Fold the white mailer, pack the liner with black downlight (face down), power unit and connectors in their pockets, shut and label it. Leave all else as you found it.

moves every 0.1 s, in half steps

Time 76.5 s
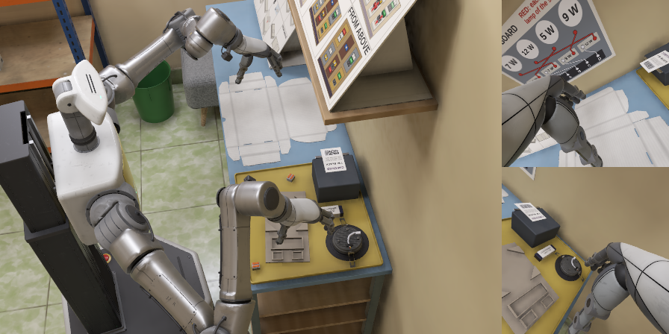C551 R513800444500600500595500531104t509490633i525612635m507613635r489613631e465809375 L488786571500600500405500469104t509510633i525388635m506387635r489387631e429783630

R497498501 L497498501
R497494501 L497496501
R497486501e501490503 L497486501e500490500
R497474501e502478501 L497474501e500478500
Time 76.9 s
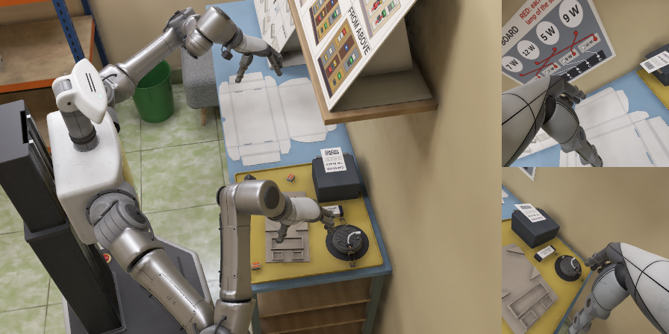C551 R513798444500600500595500531104t509490633i525612635m507613635r489613631e465808375 L488784571500600500405500469104t509510633i525388635m506387635r489387631e429782630

R496464500e502466501 L496464500e500468500
R496454500e506460502 L496456500e503464499
R497450501e505456504 L497452501e503460499
R497452501e503456503 L497452501e503458499
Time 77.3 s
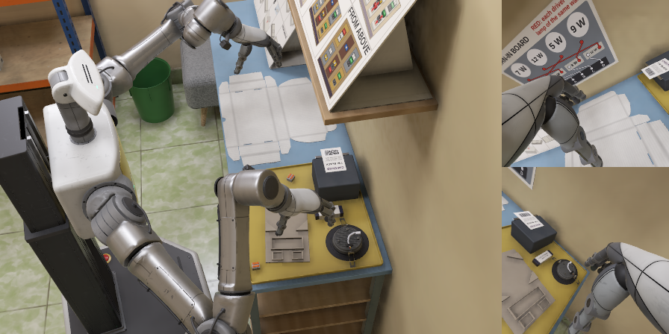C551 R513789444500600500595500531104t509490633i525612635m507613635r489613631e466800375 L488775571500600500405500469104t509510633i525388635m506387635r489387631e430774630

R497452501e501454503 L497452501e500456500
R497452501e502454501 L497452501e500456500
R497456501e502460501 L497458501e500462500
R497460501e503464503 L497462501e500466500
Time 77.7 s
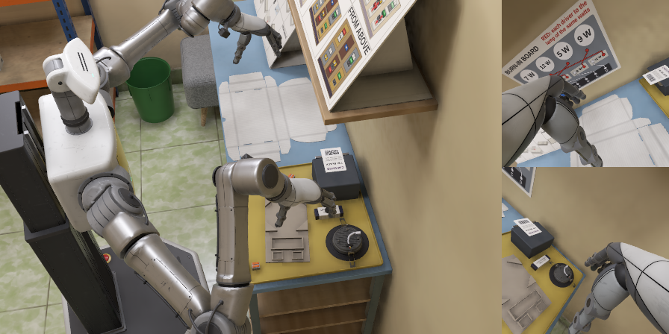C551 R513780444500600500595500531104t509490633i525612635m507613635r489613631e466790375 L488766571500600500405500469104t509510633i525388635m506387635r489387631e430764630

R497462501e501464503 L497462501e500466500
R497462501e501464503 L497462501e500466500
R497460501e501464503 L497462501e500464500
R497454501e503458503 L497456501e500460500
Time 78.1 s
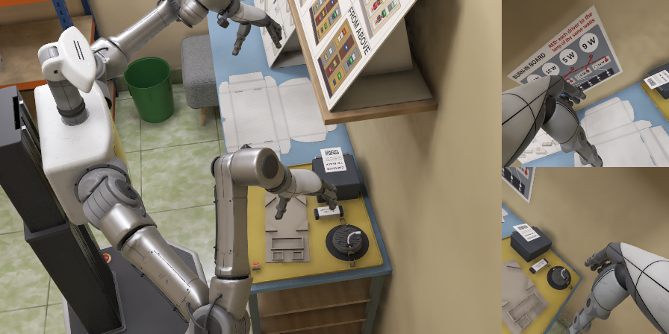C551 R513772444500600500595500531104t509490633i525612635m507613635r489613631e466782375 L488758571500600500405500469104t509510633i525388635m506387635r489387631e430756630

R497456501e502458501 L496456500e500460500
R496460500e502462501 L495460502e500466500
R497466501e501470503 L497468503e500472500
R497458501e503464503 L497460501e500464500
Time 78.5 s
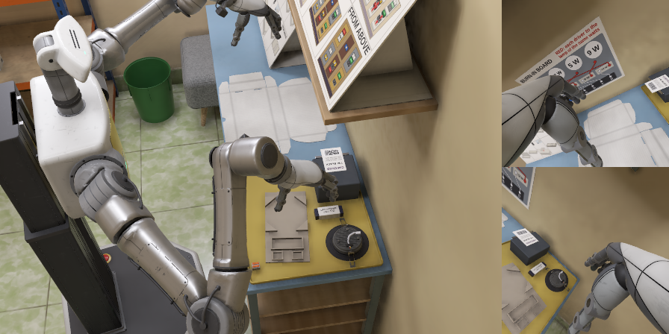C551 R513764444500600500595500531104t509490633i525612635m507613635r489613631e466774375 L488750571500600500405500469104t509510633i525388635m506387635r489387631e430749630

R497460503e501464503 L497460501e500464500
R496456500e501460503 L497456501e500462500
R497456501e501458503 L497456501e500460500
R497458501e500460500 L496458500e500460500
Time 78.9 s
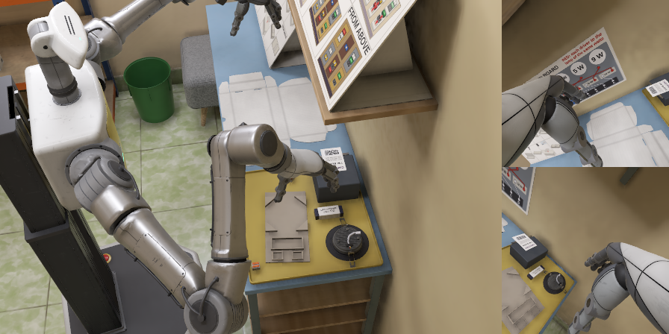C551 R513756444500600500595500531104t509490633i525612635m507613635r489613631e466766375 L488742571500600500405500469104t509510633i525388635m506387635r489387631e430740630

R497468501e497468501 L496468500e499468502
R497480501e499480502 L497480501e499482502
hold
hold
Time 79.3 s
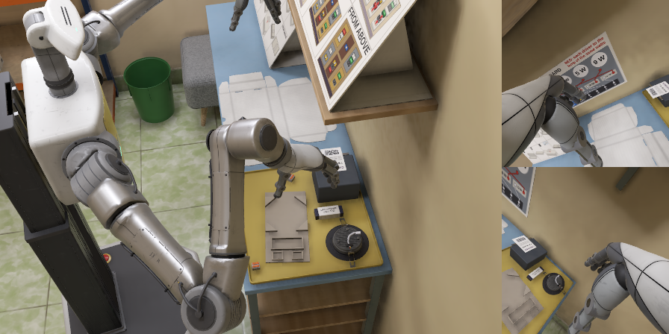C551 R513752444500600500595500531104t509490633i525612635m507613635r489613631e465761375 L488738571500600500405500469104t509510633i525388635m506387635r489387631e429735630

R497496501
hold
hold
B500501500
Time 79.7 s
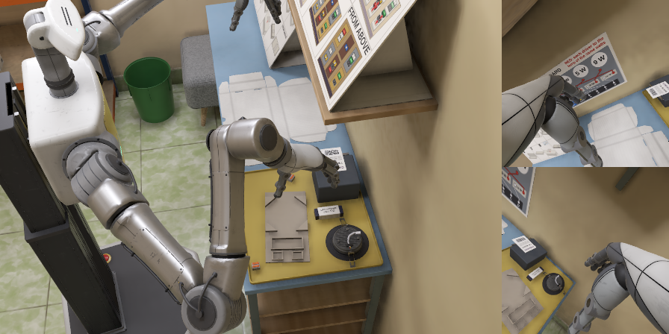C551 R513752444500600500595500531104t509490633i525612635m507613635r489613631e465761375 L488738571500600500405500469104t509510633i525388635m506387635r489387631e429735630

B498507498
B494517494
R493494506 B490529490
B487540487
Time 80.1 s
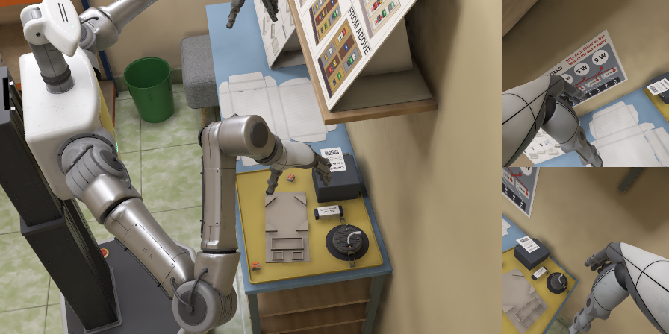C551 R507753448500600500596500529104t509490633i525612635m507613635r489613631e459761379 L485738575500600500404500471104t509510633i525388635m506387635r489387631e427735635

B484549485
B482555483
B480560480
B479564479
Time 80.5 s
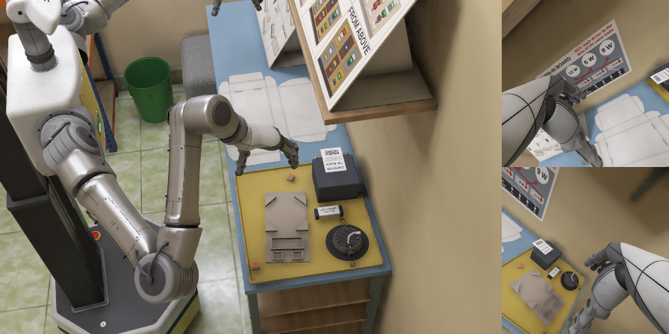C551 R492752460500600500597500525104t509490633i525612635m507613635r489613631e440761394 L475738588500600500403500475104t509510633i525388635m506387635r489387631e420735651

B479566479
B480565479
B480561480
B482556482
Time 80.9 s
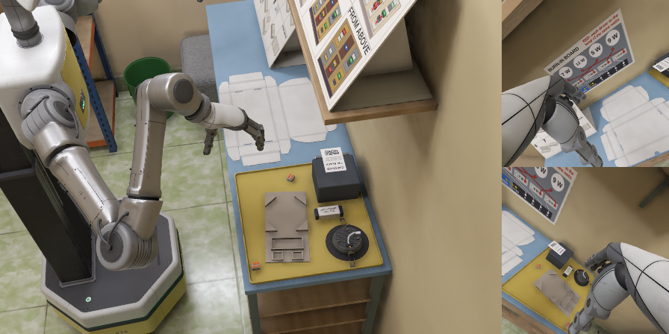C551 R471752477500600500598500518104t509490633i525612635m507613635r489613631e417761412 L463738606500600500402500482104t509510633i525388635m506387635r489387631e414735670

B484549484
B487540487
B490531490
B493520494
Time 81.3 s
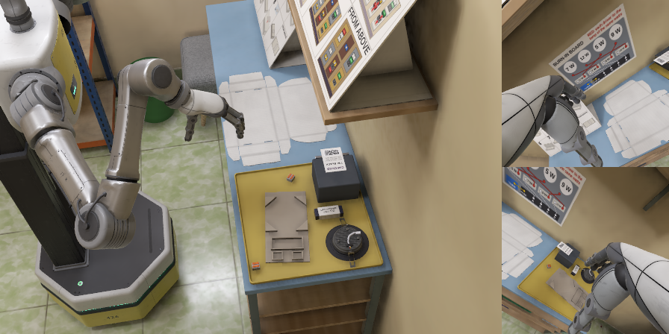C551 R461752487500600500599500515104t509490633i525612635m507613635r489613631e403761425 L457738616500600500401500485104t509510633i525388635m506387635r489387631e410735683

hold
hold
hold
hold
